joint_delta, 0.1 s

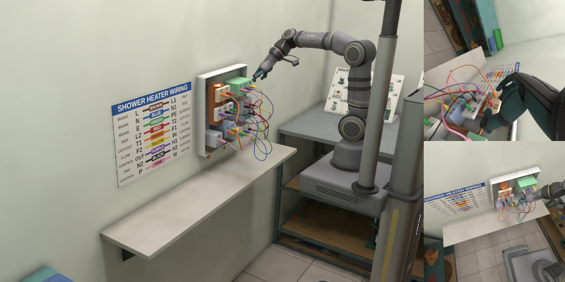R joints -9 -3 -20 96 -135 -72 58, 468 44 421, 51 2 -86, -3 100 1, 28, tips 13 11 91, 13 68 92, 5 36 62. Torso joints 589. Base. Camera -478 1497 835, 59 -72 -37, -77 -63 1

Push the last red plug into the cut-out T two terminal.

R530381493606444525543501t499500500i500500500m500500500 B500500500
